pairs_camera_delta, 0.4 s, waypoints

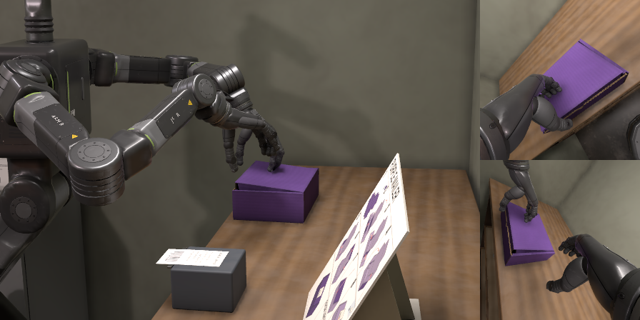R 23 -5 1694, 23 90 36, 77 -40 50, 76, tips 15 2 124, 21 92 126, 4 92 125, -12 92 122, -28 94 107. L 40 9 1936, -10 96 27, -94 -18 30, 68, tips 15 -6 125, 21 -88 125, 4 -90 125, -12 -88 122, -27 -89 109. Base. Camera 1398, -2 -97 -22

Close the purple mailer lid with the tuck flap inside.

R: position x=+0 y=+0 z=+0 rotation rx=+0.0 ry=+0.0 rz=-0.1 grip=-1 thumb thumb_x=+0 thumb_y=+0 thumb_z=+0 index index_x=+0 index_y=+0 index_z=+0 middle middle_x=+0 middle_y=+0 middle_z=+0 ring ring_x=+0 ring_y=+0 ring_z=+0 little little_x=+0 little_y=+0 little_z=+0 | L: position x=-2 y=+14 z=+4 rotation rx=+0.9 ry=-0.5 rz=+2.3 grip=-2 thumb thumb_x=+0 thumb_y=-1 thumb_z=+0 index index_x=+0 index_y=+1 index_z=+0 middle middle_x=+0 middle_y=+1 middle_z=+1 ring ring_x=+0 ring_y=+0 ring_z=+0 little little_x=+0 little_y=-1 little_z=+0 | base forward=+0 left=+0 turn_left=+0.0
